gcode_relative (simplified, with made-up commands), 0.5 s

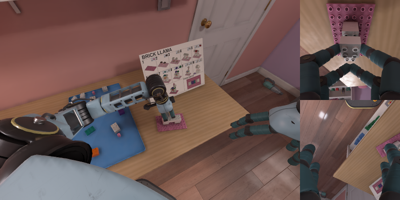R 361 -160 320, 0 0 -100, 0 100 0, 112, tips 19 -66 131, 19 66 131, -19 66 131, -19 -66 131. L 464 114 95, 20 -28 -94, 81 58 -1, 25, tips 19 21 130, 19 -20 130, -19 -5 126, -19 5 126. Base. Camera 119 36 641, 54 30 -79, 48 -88 0

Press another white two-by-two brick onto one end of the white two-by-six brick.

T2 G91 G1 X2.3 Y-1.6 Z-11.5 A-0.5 B1.0 C0.0 S10.1
T2 M100 (index) -1.0 0.0 0.0
